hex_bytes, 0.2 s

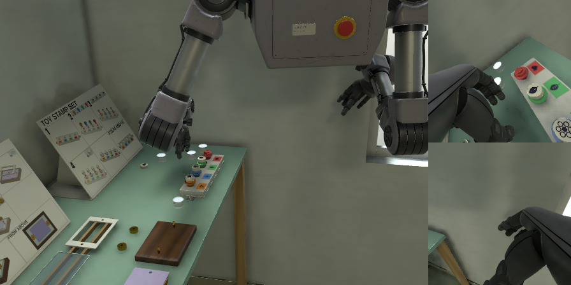R 404 527 1487, -57 82 10, 20 1 98, 96, tips 15 -12 123, 26 105 124, 5 106 125, -16 106 122, -40 102 103. L -141 674 1503, 0 100 -1, -24 -1 -97, 44, tips 15 -18 124, 23 -77 126, 5 -77 125, -11 -40 66, -27 -38 59. Base. Camera 759, -2 39 92, 100 4 0

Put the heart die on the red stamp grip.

8008008008008008000008008008008008008008008008008008008008008008006BF7BF8027EE8015178A9800800800800800800800800800800800800800800800800800800
